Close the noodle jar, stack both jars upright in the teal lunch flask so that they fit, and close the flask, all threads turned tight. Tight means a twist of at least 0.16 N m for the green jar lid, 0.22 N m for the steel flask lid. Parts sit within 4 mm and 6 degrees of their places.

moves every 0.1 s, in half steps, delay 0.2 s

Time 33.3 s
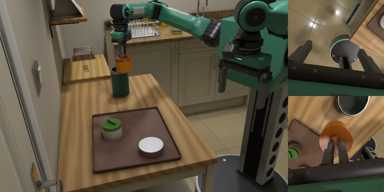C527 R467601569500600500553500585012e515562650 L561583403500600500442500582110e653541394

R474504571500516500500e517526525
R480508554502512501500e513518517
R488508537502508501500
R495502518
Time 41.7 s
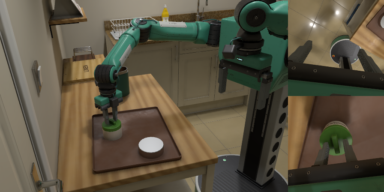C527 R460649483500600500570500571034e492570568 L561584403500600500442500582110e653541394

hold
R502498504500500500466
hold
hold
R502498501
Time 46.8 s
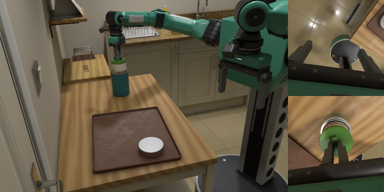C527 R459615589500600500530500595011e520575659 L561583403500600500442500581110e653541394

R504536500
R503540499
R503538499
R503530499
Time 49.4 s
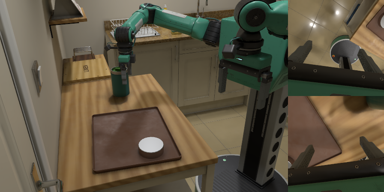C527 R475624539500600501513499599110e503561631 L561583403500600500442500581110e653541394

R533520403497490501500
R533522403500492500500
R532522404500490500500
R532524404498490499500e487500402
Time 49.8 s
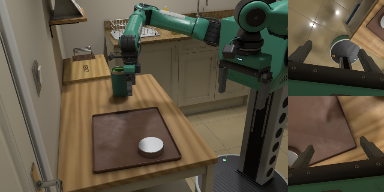C527 R482629517500600500506500600110e496558612 L561583403500600500442500582110e653541394

R532526404498490499500
R530526403499492502500
R529528405499492502500
R531530406499490502500
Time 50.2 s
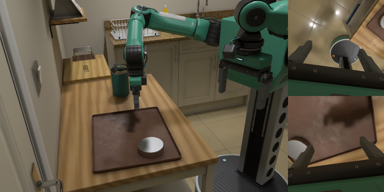C527 R489635496500600501499499600110e493558590 L561583403500600500442500582110e653541394

R531530406499490502500
R530532408498490499500
R530534412498492499500e520526401
R526532422499492502500
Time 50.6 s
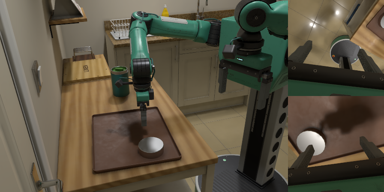C527 R496643472500600501491499600110e494564563 L561584403500600500442500582110e653541394

R522528431499492502500
R518524450
R511518467497496501500
R505508484
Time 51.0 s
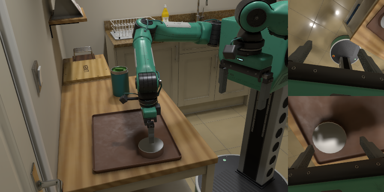C527 R501649457500600501486499599110e499568547 L562584403500600500442500582110e653541394

hold
hold
hold
hold
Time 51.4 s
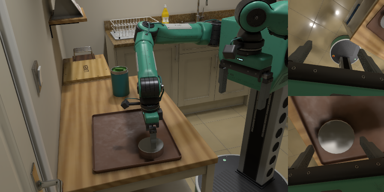C527 R502651455500600500485500599110e500570545 L562584403500600500442500582110e653541394

hold
R500498504
R498498506
hold
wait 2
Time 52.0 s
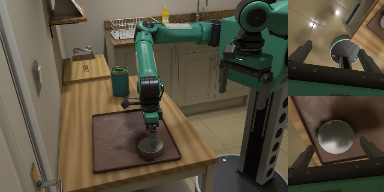C527 R501651455500600500485500599110e500570546 L562584403500600500442500581110e653541394

R502516501
R502532501501500498500
R503542502
R502542501
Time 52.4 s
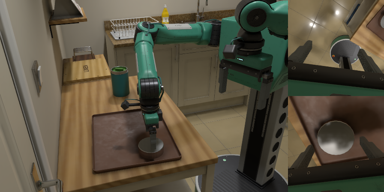C527 R501653455500600500485500599110e500570546 L562584403500600500442500581110e653541394

R501534503
R501522503
R502512504
hold
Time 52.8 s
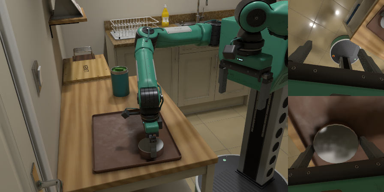C527 R502662455500600500485500599110e500576544 L561584403500600500442500582110e653541394

hold
R501496503500500500460
R501498503500500500460
R501498503500500500460
R501498503500500500490
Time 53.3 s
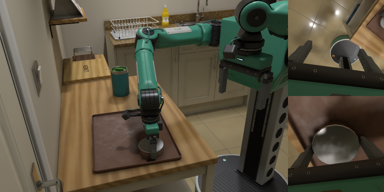C527 R502663455500600500485500599101e500576544 L562584403500600500442500582110e653541394

R501498503500500500490
R501498503500500500490
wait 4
R499476509500488500500
R495454518500474500500
R488440537500456500500
R484438559500444500500
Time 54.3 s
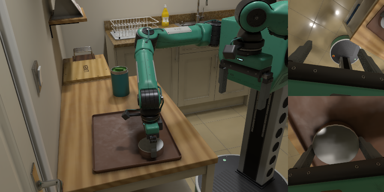C527 R502661455500600501482499598100e499576545 L561584403500600501442500581110e653541394

R478436576500436500500
R474440586500430500500
R474446590500428500500
R473450592500430500500e487478589
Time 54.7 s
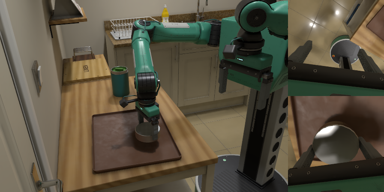C527 R497647469500600500440500580100e494567562 L561584403500600501442500582110e653541394

R473452592501430498500e491482589
R473454594501428498500e494488591
R472458596500428500500e498494593
R472462596500428500500e503494589
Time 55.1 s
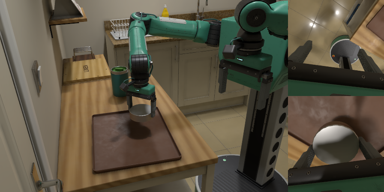C527 R491636488500600500407500538100e492563583 L561584403500600501442500581110e653541394

R472462596500430500500e507500590
R472464596502430501500e511504587
R471466598502428501500e515506585
R471468598501428498500e519506583
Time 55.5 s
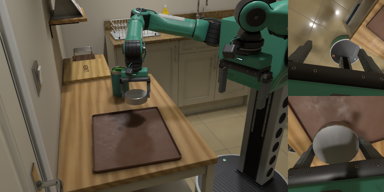C527 R485629506500600499400500492100e493562599 L561583403500600500442500582110e653541394

R471470598501428498500
R471470598500428500500
R471474598502428501500
R472476601502428501500
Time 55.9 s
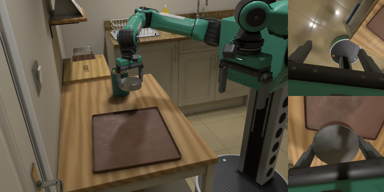C527 R478622530500600500423500437100e499565624 L561583403500600500442500581110e653541394

R470478599500428500500
R470480599500428500500
R470482599502428501500e535514557
R472486601502430501500e535514553
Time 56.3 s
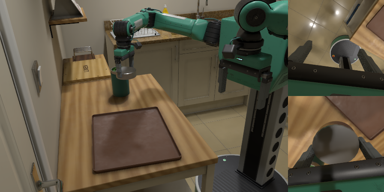C527 R472618548500600499460499408100e504568637 L561583403500600500442500581110e653541394

R473490599502430501500e536518551
R474496597500430500500
R475500588500436500500
R478504576502444501500
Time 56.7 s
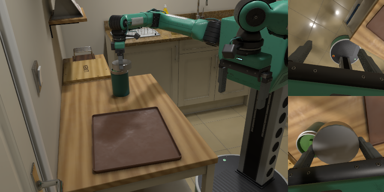C527 R464615573500600500518500402100e515574653 L561583403500600500442500582110e653541394

R484506559502458501500
R492506540502470501500
R496502521502484501500
R501498506500494500500
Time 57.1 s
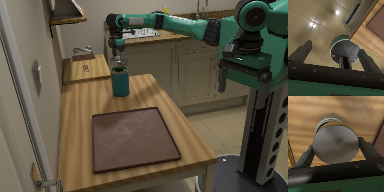C527 R460616587500600500551499414100e519577658 L561583403500600500442500581110e653541394

hold
hold
hold
hold
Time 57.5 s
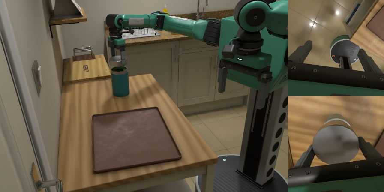C527 R459617589500600500557500418100e520577659 L561583403500600500442500582110e653541394

hold
R505496496
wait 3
R502516501
R502534501502500501500
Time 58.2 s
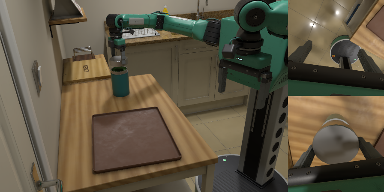C527 R459617589500600500557500418100e520577659 L561583403500600500442500582110e653541394

R502536501
R503526499
R503522499
R503518499499508502500
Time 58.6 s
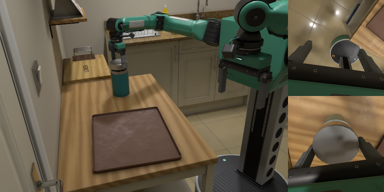C527 R459623589500600500557500418100e521578659 L561583403500600500442500581110e653541394

R503508499499546502500
R504502500502588501500
R503502499502608501500
R503502499502610501500
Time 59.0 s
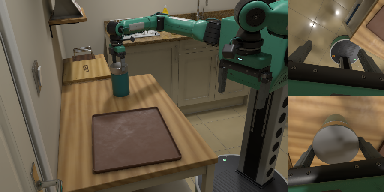C527 R459627589500600500545500411100e521579660 L561583403500600500442500581110e653541394

R503502499502612501500
R504502498502612501500e496492495 Le494500501
R504502498500612500500
R504502498500612500500
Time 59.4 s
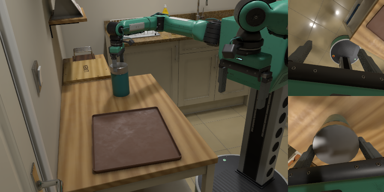C527 R459627589500600500456500410100e521579659 L561583403500600500442500582110e653541394

R504502498500612500500
R502502497500612500500
R501502498500612500500
R501502498500612500500
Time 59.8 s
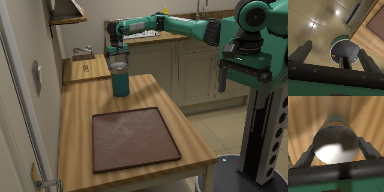C527 R459627589500600500407500462100e521579659 L561583403500600500442500582110e653541394

R501502498500612500500
R501502498500612500500e497494493
R500502500500612500500
R500502500500612500500
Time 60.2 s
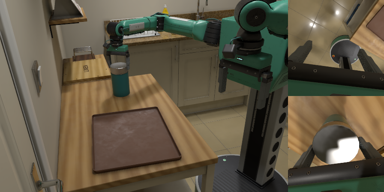C527 R459627589500600501410500543100e521579659 L561583403500600500442500581110e653541394

R500502500500612500500
R499502502500612500500
R501502503500612500500
R501502503500612500500
